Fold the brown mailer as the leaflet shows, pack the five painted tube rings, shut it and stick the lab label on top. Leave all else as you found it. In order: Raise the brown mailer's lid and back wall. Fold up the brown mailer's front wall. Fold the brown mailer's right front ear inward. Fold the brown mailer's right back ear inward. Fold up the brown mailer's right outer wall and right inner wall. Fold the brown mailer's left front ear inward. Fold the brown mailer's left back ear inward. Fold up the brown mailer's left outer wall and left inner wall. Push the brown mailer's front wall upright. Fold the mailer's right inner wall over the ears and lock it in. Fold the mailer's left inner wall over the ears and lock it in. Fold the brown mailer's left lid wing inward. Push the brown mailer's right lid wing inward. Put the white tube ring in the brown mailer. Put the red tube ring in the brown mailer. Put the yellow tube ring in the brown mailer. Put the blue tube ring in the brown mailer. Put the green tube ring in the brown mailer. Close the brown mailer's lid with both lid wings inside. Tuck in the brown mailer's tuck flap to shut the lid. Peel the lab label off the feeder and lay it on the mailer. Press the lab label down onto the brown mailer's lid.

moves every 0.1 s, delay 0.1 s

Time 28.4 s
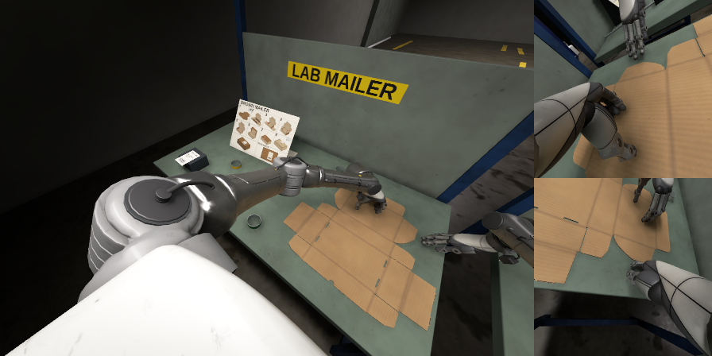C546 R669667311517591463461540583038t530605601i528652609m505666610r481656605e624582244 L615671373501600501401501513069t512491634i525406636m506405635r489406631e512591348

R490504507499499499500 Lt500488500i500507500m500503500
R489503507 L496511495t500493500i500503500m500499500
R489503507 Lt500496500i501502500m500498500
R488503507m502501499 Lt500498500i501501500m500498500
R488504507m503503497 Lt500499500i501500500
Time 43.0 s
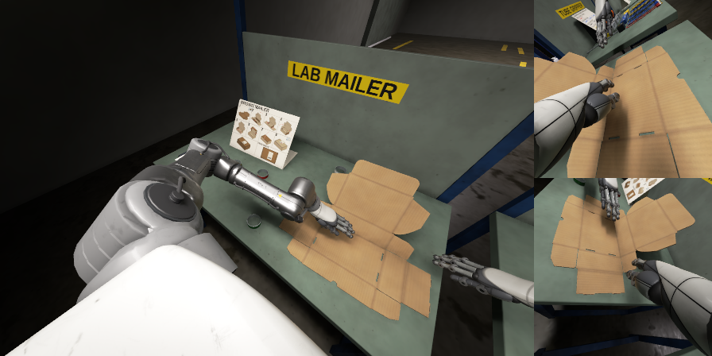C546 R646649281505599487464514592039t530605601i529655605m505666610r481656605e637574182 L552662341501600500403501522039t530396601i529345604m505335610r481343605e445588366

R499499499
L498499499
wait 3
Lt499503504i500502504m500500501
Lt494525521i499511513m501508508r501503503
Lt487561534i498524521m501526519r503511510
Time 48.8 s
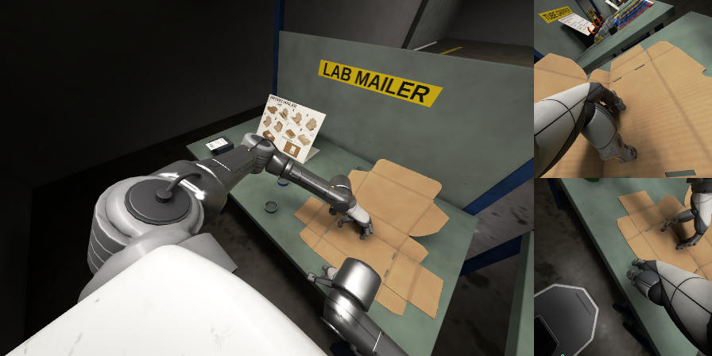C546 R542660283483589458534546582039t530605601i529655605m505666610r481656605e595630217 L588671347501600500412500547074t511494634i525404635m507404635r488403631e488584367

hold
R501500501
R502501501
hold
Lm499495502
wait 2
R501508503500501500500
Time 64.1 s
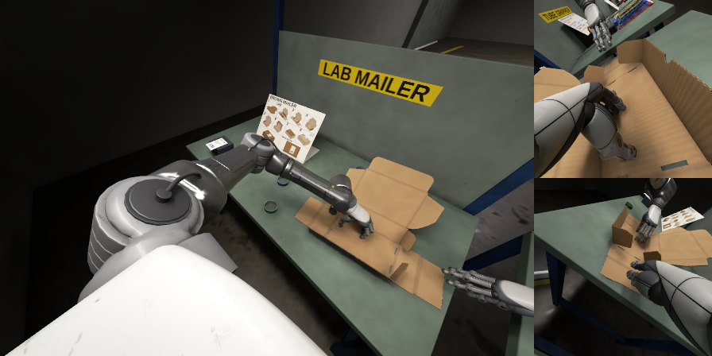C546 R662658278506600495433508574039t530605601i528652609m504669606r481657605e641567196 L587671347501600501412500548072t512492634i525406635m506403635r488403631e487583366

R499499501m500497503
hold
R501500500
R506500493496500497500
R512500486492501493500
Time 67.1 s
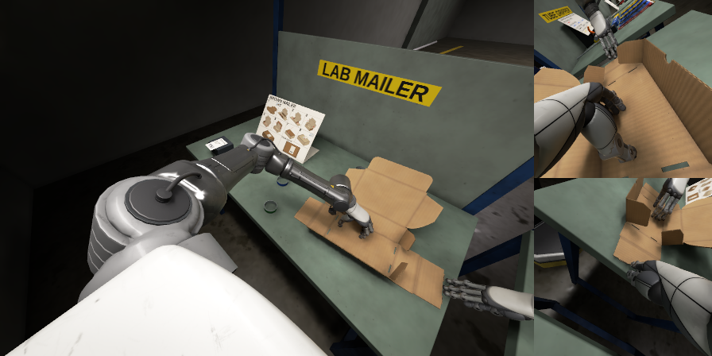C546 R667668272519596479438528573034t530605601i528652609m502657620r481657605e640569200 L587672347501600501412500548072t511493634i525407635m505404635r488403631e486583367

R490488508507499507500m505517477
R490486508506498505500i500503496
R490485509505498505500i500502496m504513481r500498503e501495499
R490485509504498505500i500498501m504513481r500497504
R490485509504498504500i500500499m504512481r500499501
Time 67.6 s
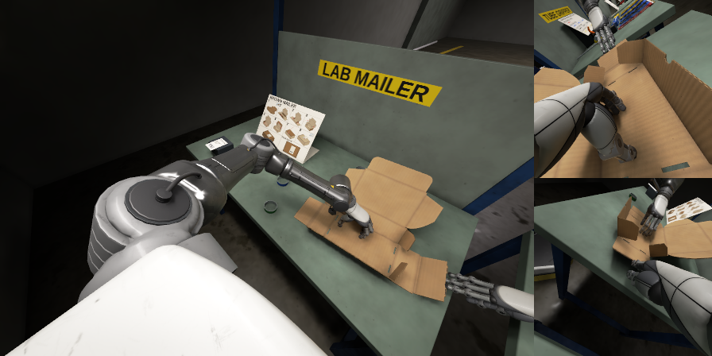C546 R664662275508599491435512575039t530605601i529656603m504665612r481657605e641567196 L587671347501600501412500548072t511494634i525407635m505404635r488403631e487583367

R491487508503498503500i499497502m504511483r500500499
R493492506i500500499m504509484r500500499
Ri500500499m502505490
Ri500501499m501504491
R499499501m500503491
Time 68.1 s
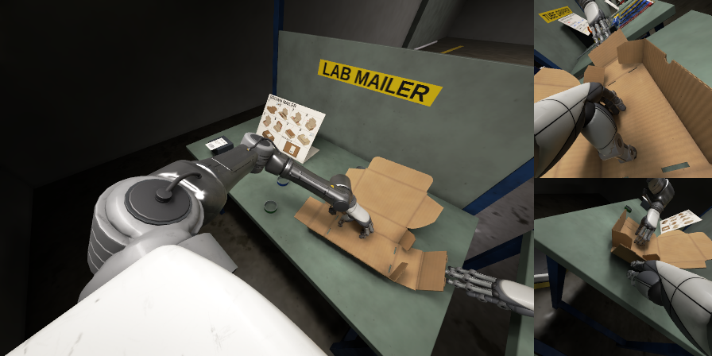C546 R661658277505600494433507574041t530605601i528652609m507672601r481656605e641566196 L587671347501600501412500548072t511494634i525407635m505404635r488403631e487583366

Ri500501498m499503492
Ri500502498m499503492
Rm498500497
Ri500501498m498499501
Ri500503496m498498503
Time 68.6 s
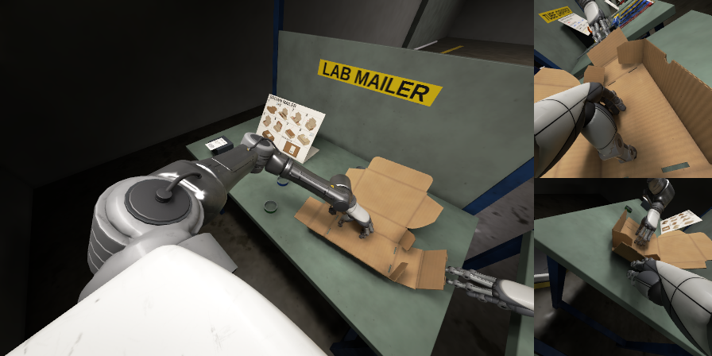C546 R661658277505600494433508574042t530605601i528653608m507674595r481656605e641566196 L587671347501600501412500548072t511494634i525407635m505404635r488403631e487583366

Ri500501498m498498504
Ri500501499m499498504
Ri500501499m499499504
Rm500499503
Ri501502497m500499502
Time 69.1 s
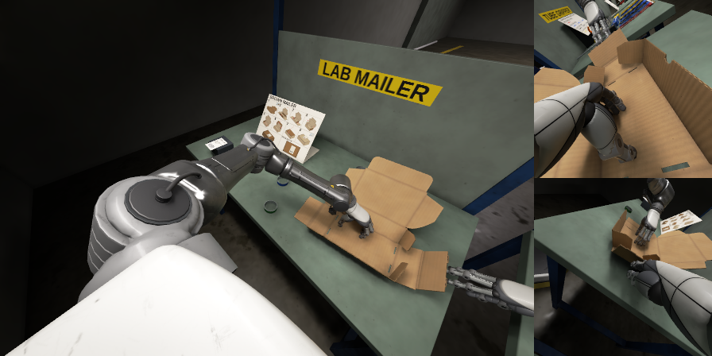C546 R661658277505600495433507574040t530605601i528652609m504670602r481656605e641566196 L587671347501600501412500548072t511494634i525407635m505404635r488403631e487583366

Ri501503496m500499502
Rm500499502
R498503502501500500500m500499502
R496512504501499501500m501499502
R494522506501498501500m501499502
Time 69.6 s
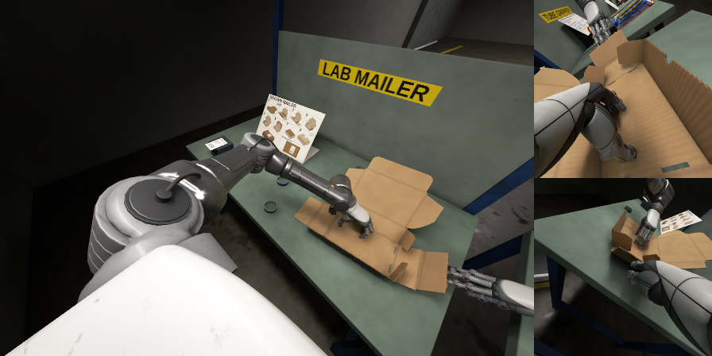C546 R661659277505600495433507574038t530605601i529653608m504667608r481656605e641568196 L587671347501600501412500548072t511494634i525407635m505404635r488403631e487583366

R494528507501498501500m501498503
R494530506501498501500m500499502
R493529506501497501500
R491526507501497500500e494518517
R486517512501498500500m500499501e496511515
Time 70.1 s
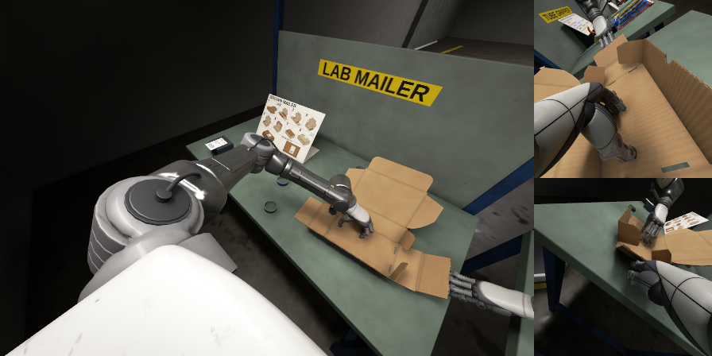C546 R658673280502600497429504571038t530605601i529653608m505665611r481656605e637579203 L587671347501600501412500548072t511494634i525407635m505404635r488403631e487583366

R482506515501498500500m500500499r500499501
R481496515m500499500r500501500
R482487514500499499500m500501498r500501500
R484481513m500502498
R485478512m500503496r500500499
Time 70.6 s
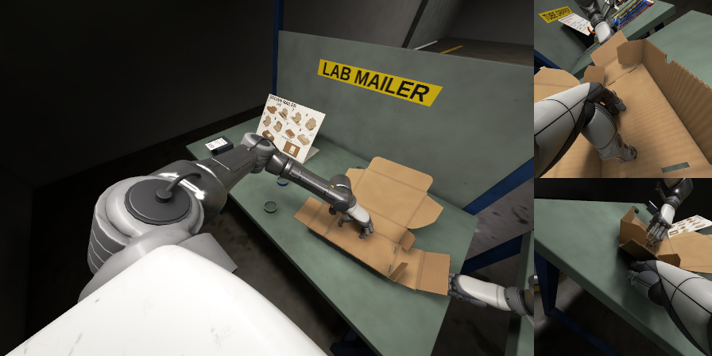C546 R649673287503600498428503569037t530605601i529653608m504663613r481657605e638577205 L587671347501600501412500548072t511494634i525407635m505405635r488403631e487583366

R484480513m501503497r500499500
R482483515m501504496e503489506
R480488516m500505495
R479492517
R479497516m500505494
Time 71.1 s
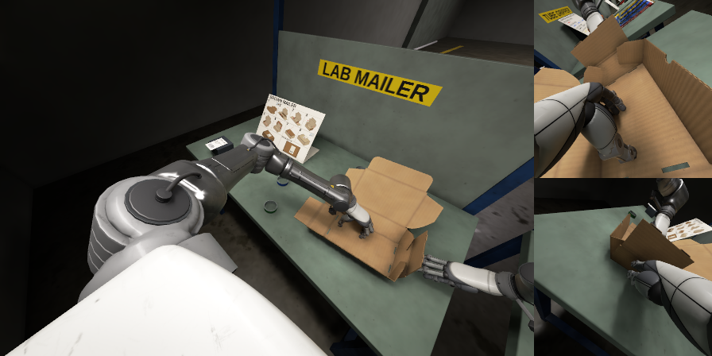C546 R641665294503600498428504569037t530605601i529653608m505663614r481656605e639572207 L587671347501600501412500548072t511494634i525407635m505405635r488403631e487583366

R486499511
R501497500
R517495487m501508491
R529492477m501508490e503494488
R534491472
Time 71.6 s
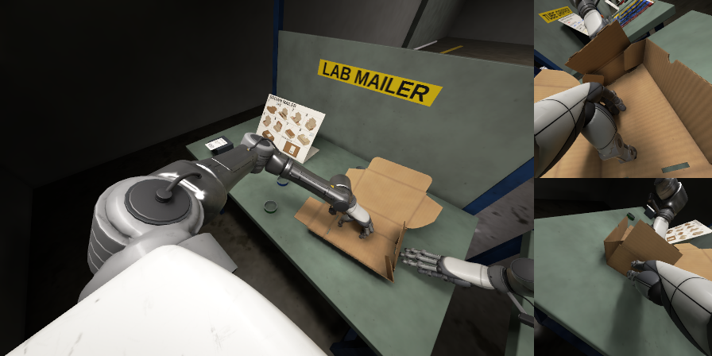C546 R642664293503600498428503569038t530605601i529653608m505666609r481656605e640571204 L587671347501600501412500548072t511494634i525407635m505404635r488403631e487583366

R536489472500500501500
R534487473501500502500m500499501
R532483474502500502500m499497505
R526477478502500503500m499496505
R514470486503501504500e502486488
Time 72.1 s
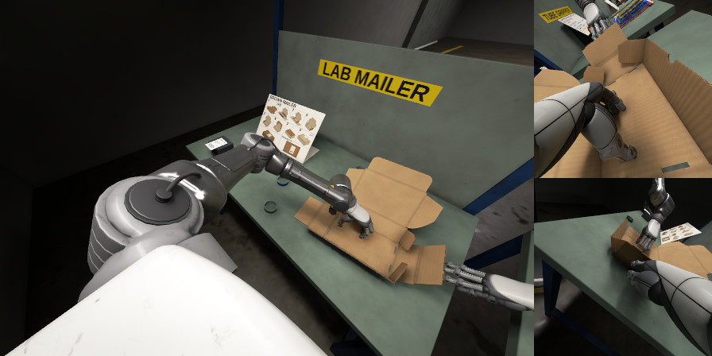C546 R659656279500600501428500569039t530605601i529653608m505668607r481656605e640568195 L587671347501600501412500548072t511494634i525407635m505404635r488403631e487583366

R503465494504501505500e502483488
R496466498504501505500
R496474500503501504500
R497486501
Ri500501499
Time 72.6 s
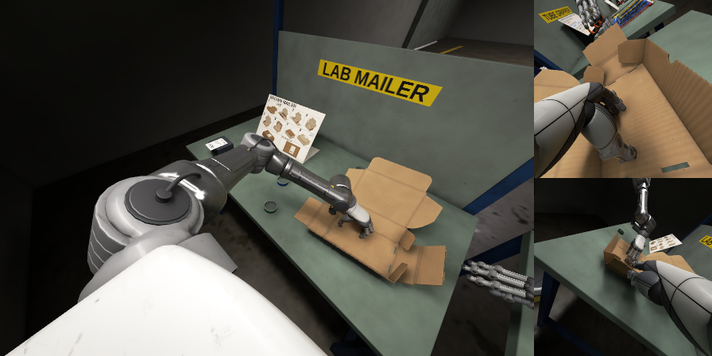C546 R660641276493599508429490570038t530605601i529653608m504666610r481656605e641561189 L587671347501600501412500548072t511494634i525407635m505404635r488403631e487583366

hold
hold
Rt500499501i500502498
Rt496486514i499495506m501496505r500499501
Rt489453532i498480518m501483515r502492509
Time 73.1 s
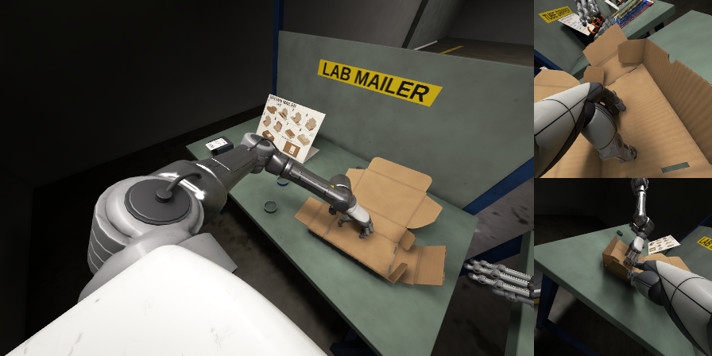C546 R660641276493599508429490570039t530604602i529654607m504665610r481656605e641561189 L587671347501600501412500548072t511494634i525407635m505404635r488403631e487583366

Rt483417534i497472522m502466522r505482515
Rt483407518i497473518m501458518r507466522
Ri498477511m501467510r505474515
Rt494463495m500482503r503481508
Rt498485496r501489503
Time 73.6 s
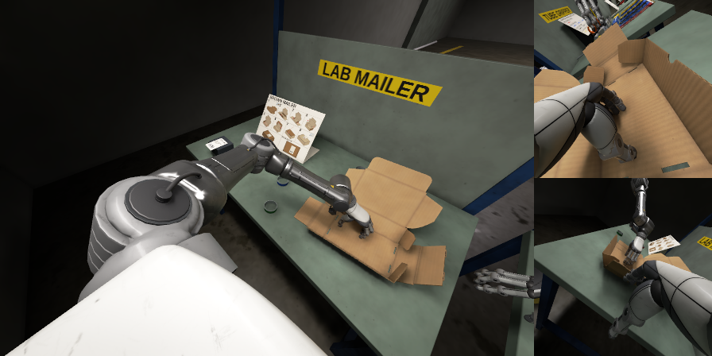C546 R660641276493599508429490570100t510497635i525610635m506615635r488621629e641562189 L587671347501600501412500548072t511494634i525407635m505404635r488403631e487583366

hold
R497498504t500502500i500502499m500497500r500494501 L494511498t500499500i500497501m501499501
R487495514499501499500t501506500i500499499m500493500r500493501 L494497498t500501500i500496501m501498501r500499501
R477491524498502499500t501509501i500496499m500491500r500491501 L494480498t499504500i500494501m501496501r500497501
R468487531498503498500t502510500i501496498m500490500r500490500e503490513 L497460499t499506500i500494500m501496500r500496500e496474511
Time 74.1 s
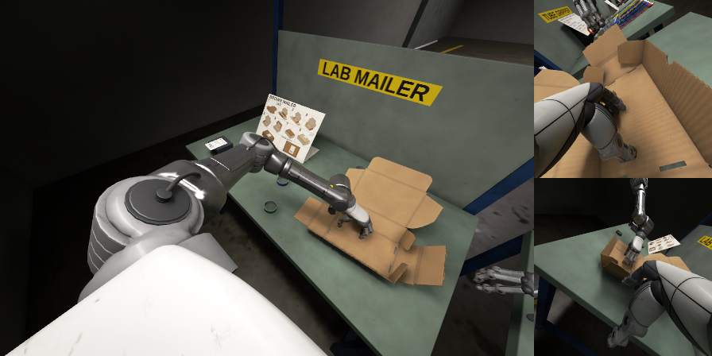C546 R656640279493600507430491571094t510496634i524604637m506608635r489609631e640561189 L586670346500600500412500548074t511494634i525404636m506403635r488402631e485583366

R463485533498503498500t502510500i501496498m500490500r500489500e503487518 L496448499
R461484535498503497500t502511500i500495499m500489500r500489500 L491446500500499500500m500498500
R462486536498504498500t502510500i500493500m500489500r500489500 L484451503500498500500
R462486537498504498500t501505500i500491500m500494500r500495500 L473459507499495500500
R462488536498503498500t501504500i500495500m500495500r500495500 L462468510499493501500
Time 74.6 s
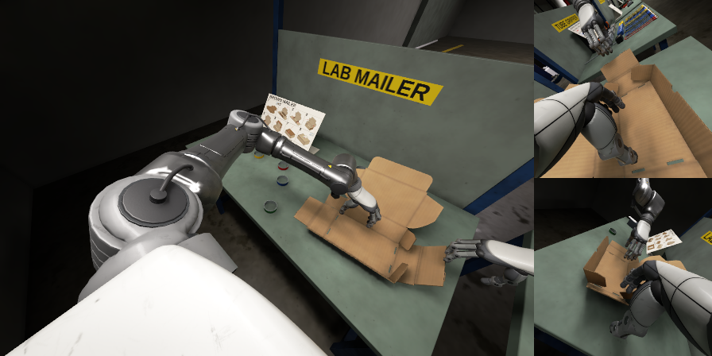C546 R637632299498600502435497576063t512512634i525593635m506591635r489591631e642554199 L580643347501600500411501545084t510499634i525399636m507399636r488399631e475566374

R461490537499503498500i500495500m500496500r500496500e499494532 L454475511499492501500
R460494536499503498500t500501500i500499500m500499500e498495534 L451479511500492501500
R460499534500503499500t500511500i500493500m500497500e496502536 L449484511500493501500
R461505533t500501500i500498500m500499500e494508536 L449489510500493503500
R461508533501502500500t500498500i500498500e492509537 L449495509501494504500
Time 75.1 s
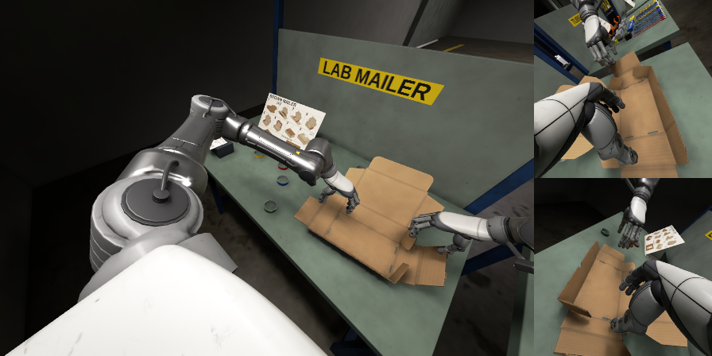C546 R620630315500600499438501579052t513519634i525587635m506587635r489587631e642552212 L558634352500600501406500533084t510499634i525399636m507399636r488399631e454559375

R464515530501503500500t499495500e491513535 L449503507501495506500
R472526523t500498500e490521530 L449505506501495506500
R482538515e490527523 L449506505501495507500
R493547507e490532515 L449506505501495507500
R500552500501501499500e490534510 L451506505501495506500
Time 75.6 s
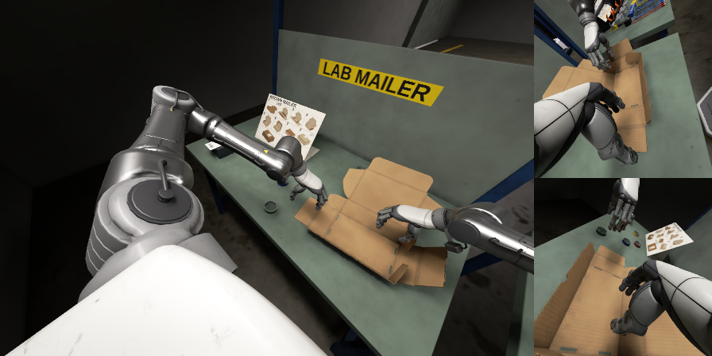C546 R605643328500600499440501580056t513515634i525587635m506587635r489587631e638559228 L532635356490600502403490524084t510499634i525399636m506399636r488399631e433552371

R504553498e489535508 L456505504501496506500
R504550497e489532507 L466504503501497505500
R504542498501500500500 L482502501
R503533498
R501525498 L500499499
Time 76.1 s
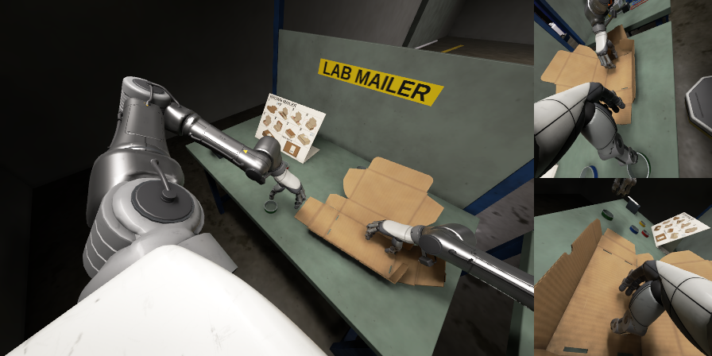C546 R607668329500600500441500581056t513515634i525587635m506587635r489587631e632577233 L515637359483599503403483518084t510499634i525399636m506399636r488399631e420545367

R500519498
hold
R501511497
Rt500502500
hold
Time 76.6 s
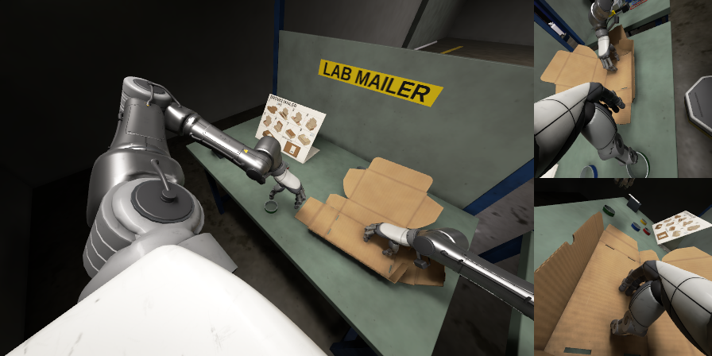C546 R607671330500600500441500581056t513513634i525586635m506586635r489587631e631579234 L515637359483599503403483518084t510499634i525399636m506399636r488399631e421545368

Ri500502501m501502501
hold
Rt500503501 L502499499
Rt500504501 L503499499
Rm500502501
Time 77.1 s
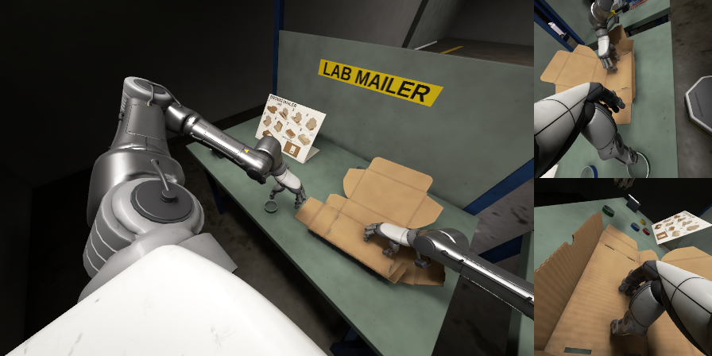C546 R607671330500600501441499581056t513514634i525586635m507586635r489587631e631580234 L515637360483599503403483518084t510499634i525399636m506399636r488399631e421546368

Ri500503501m500502501
Ri499503500 L501500500
Rm500503501
Rt501504500 Lt501494501i501495499m500498500
Lt505467503i502478493m500488499r500493500
Lt511436495i503464484m499468497r498483497
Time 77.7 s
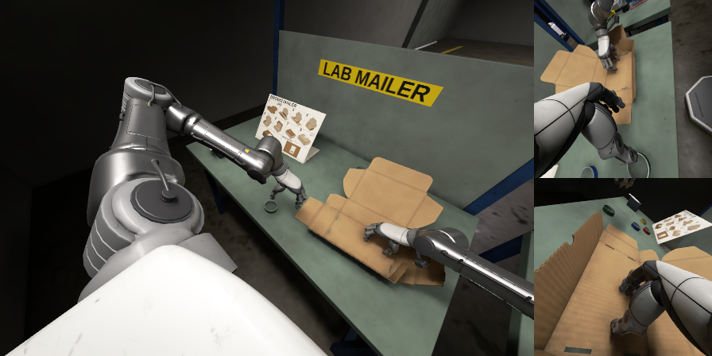C546 R607671330500600500441500581056t513514634i525586635m507586635r489587631e631579235 L516637360483599503403483518080t512489636i525391634m507395636r488397631e421546368

Lt516416475i503460476m499450484r495462487
Lt515429465i502473481m498457480r494456478
Rt501504500m500503501 Li501486488r495472484
Li501492492m499489491r498489491
Lt501494494m500494495r499493493
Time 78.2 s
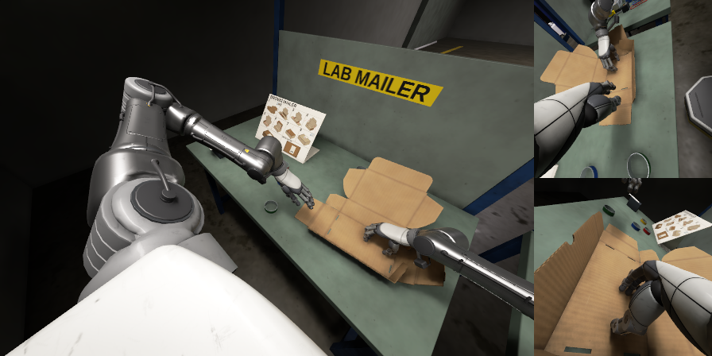C546 R607671330500600500441500581056t513514634i525587635m507587635r489587631e631579234 L516637360483599503403483518037t530398603i529348608m505340615r482349611e421546368

L501500499m500495495
Rt501505500i500503501 L499507493i500499499m500497497
L495516484500500501500
L491526476501500502500
Ri500503500 L489532471501500503500
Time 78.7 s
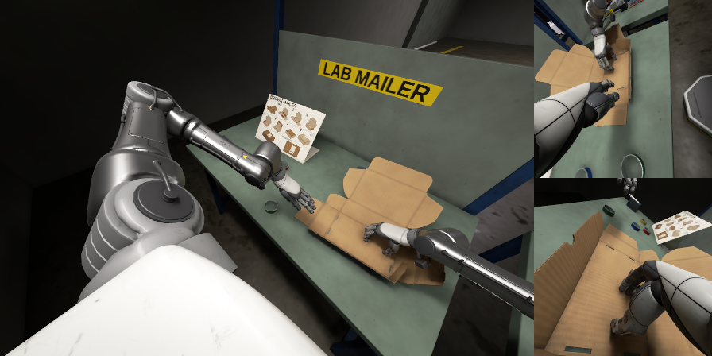C546 R607671330500600501441500581056t513515634i525587636m507587635r489587631e631579234 L513643354482598503403482518039t530395601i529345605m505334610r481343605e420551368

L488534468501500503500
L488534467500500503500
L492534470500501503500
L499534475
L511529489501503501500
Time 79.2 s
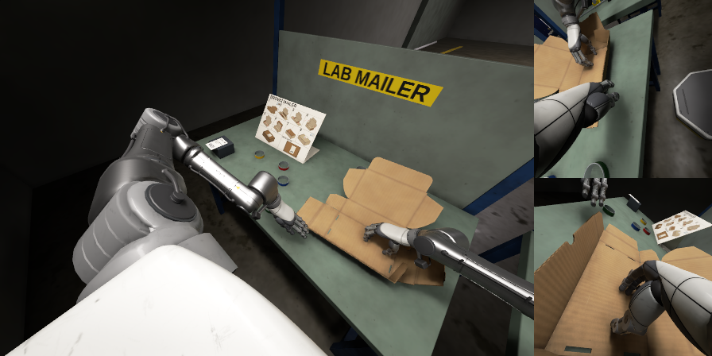C546 R608671330500600500441500581056t513515634i525587635m507587635r489587631e631579235 L509661339477597504405477519039t530395601i529345605m505334610r481343605e421569366

Ri500502500 L522521506501506501500
L528509523500510500500
L530497535500513500500
Rt501505499 L533489539500516499500r499499499e539472518
L537487537500517500500r499499498e545469518
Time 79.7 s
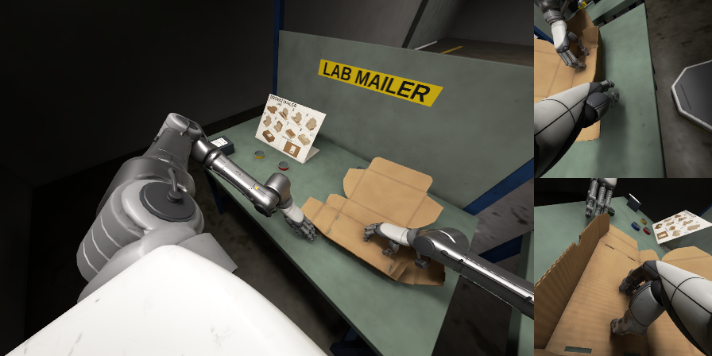C546 R607671330500600500441500581056t513515634i525587635m507587635r489587631e631579234 L522665350478597509410476537039t530395601i529345605m505334610r482344606e437567372

L541488530500517500500r499499498e549477514
Rt501505500i500502501 L545491522500516500500r498500499
L547495514500514500500r499497496
L546499506500512500500
L540502494500512500500m499498497r500497496
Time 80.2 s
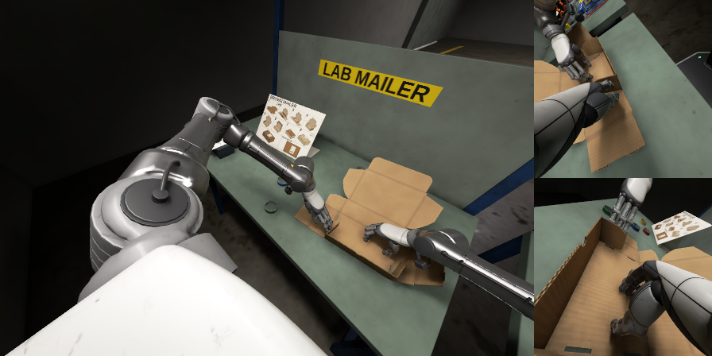C546 R607671330500600501441499581056t513514633i525587635m507587635r489587631e631580234 L544662361481597515424476560038t531395601i529346606m505335611r481345608e462562376

L532505481500512499500r500497496
Rt501506501 L519508476500509499500i500498498
Rm499503501 L509510479500506500500r500497496
L502508487i500499498
Rm499502501 Li501498497
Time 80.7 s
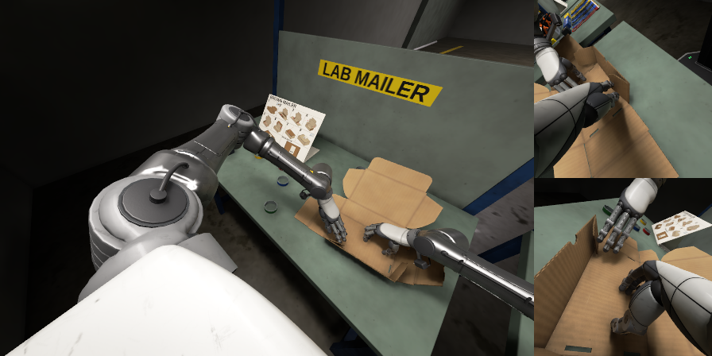C546 R607671330500600500441500581056t513515634i525587636m506587635r489587631e631579234 L553666352483597517433476570039t531395601i528344604m504334610r481345608e473566375

L496497507500499500500i501499498
Rt501504500 L492491519501496500500i501500500
L486486529501493500500i501502502e483486504
Ri499501500m500501501 L480485535500491500500e478483504
L475487538500492500500e475483504
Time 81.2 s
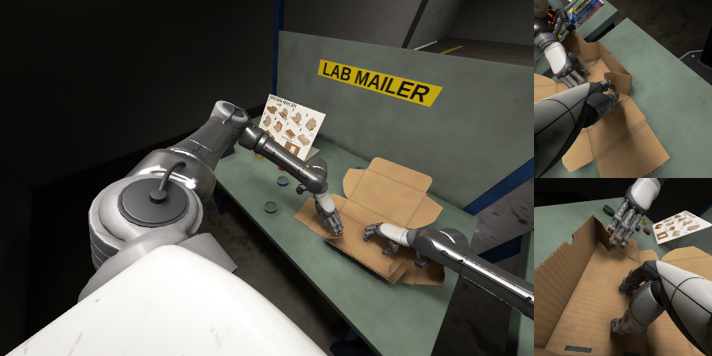C546 R607672330500600500441500581056t513515634i525587636m506587635r489587631e631580234 L547661362482597516427476564039t531395601i529345604m504334610r481345608e465562376

L470491537501492501500
L470496538501493501500
L473500540500495501500
L477504542499495500500
L481505544500495500500
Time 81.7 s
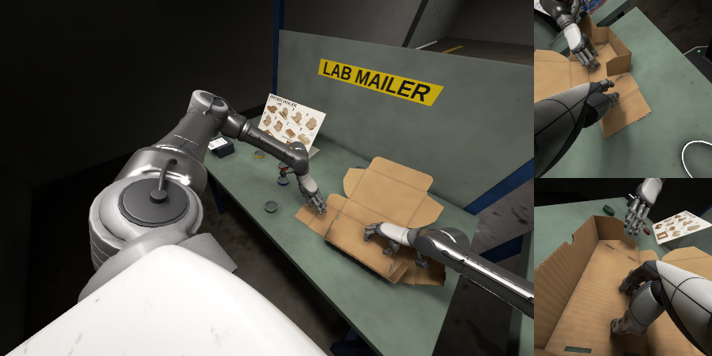C546 R607670330500600500441500581056t513515634i525587636m506587635r489587631e631579234 L533659383480597514420476555039t531395601i529345604m504334610r481345608e453557376

L492506543501496499500e502505499
L507507541503496498500e516508500
Ri500501500 L522507538505496497500
L530507534506496497500
L535507529507497497500
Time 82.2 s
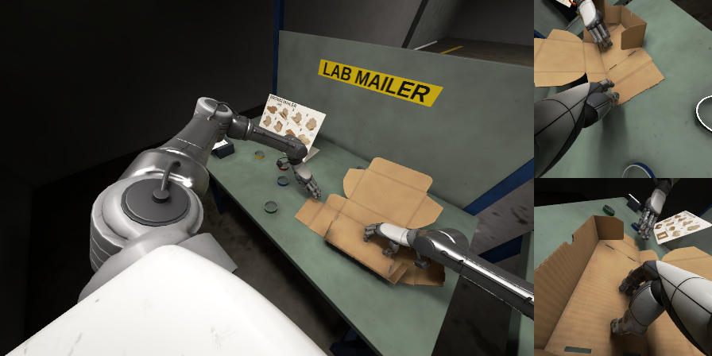C546 R607671330500600500441500581056t513515634i525587635m506587635r489587631e631579234 L536662402483597516416477549039t530395601i529345604m504334610r481345608e457561376

L537507525507498497500
Rt501505499 L538507511505500498500
L537507495503502499500e533510494
L534506483502505500500e528506494
Rm500502501 L529505477501506500500e524505495
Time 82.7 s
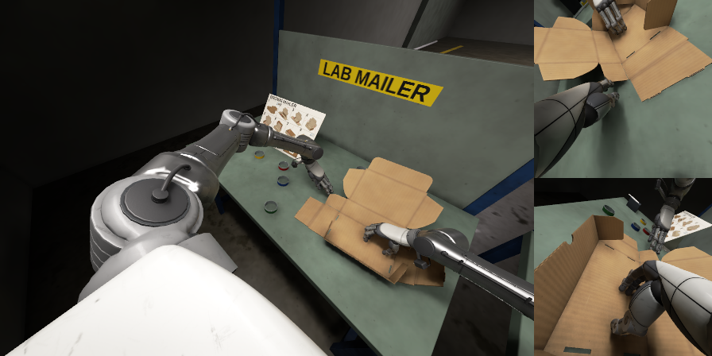C546 R607671330500600501441499581056t513514633i525586635m506586635r489587631e631579234 L555667407486596523415476548039t530395601i529346605m504334610r481345608e476569373

Ri499502500 L513501474498506502500
L496494474495505503500
L485489471493503504500i500500501
Rt501505501 L483485467493499504500
L490485462495495503500i501500500e487482506
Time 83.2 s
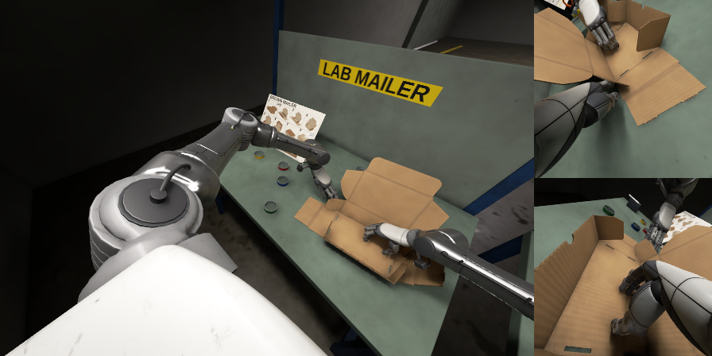C546 R607671330500600501441499581056t513515633i525587635m506587635r489587631e631580234 L554663393482597516419476554039t530395601i527346606m504334610r481345608e473565374

L499487458497492502500
L510491456498491501500
Ri500501501 L518496457499491500500m502500500
L525504463499490500500m502498498
L530510471499490500500
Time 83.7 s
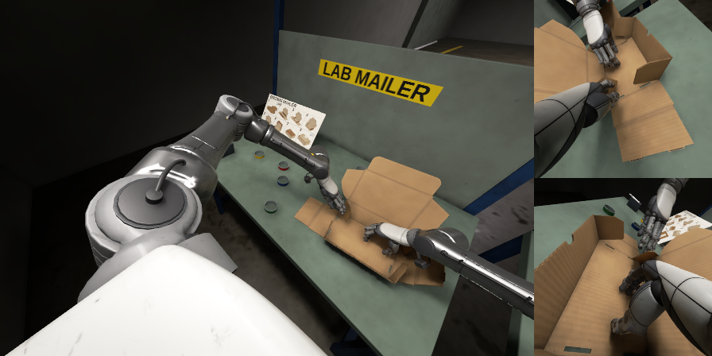C546 R607671330500600501441500581055t513515634i525587635m506587635r489587631e631579234 L559660372478597511412476541038t531395601i529345605m505336611r481346608e474560375

R500511497 L528515483499492500500i499500500r500498497
L523515493500495500500r499498496
L513511498500497500500r499497496
Lr499497495
L493498501500502499500r499496494
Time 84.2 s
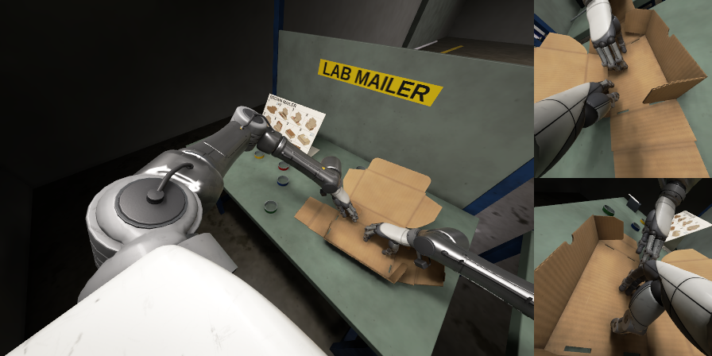C546 R607671330500600500441500581055t513515634i525587636m507587635r489587631e631579234 L568666367477597508409475533039t531395601i529345605m505335610r481346609e482566373

L481493503500506499500r499496493
L470490505500508500500r499496493e478485507
L464487507500509500500r499497493e474481507
L460487509500507501500r500499498
L457490511500502502500
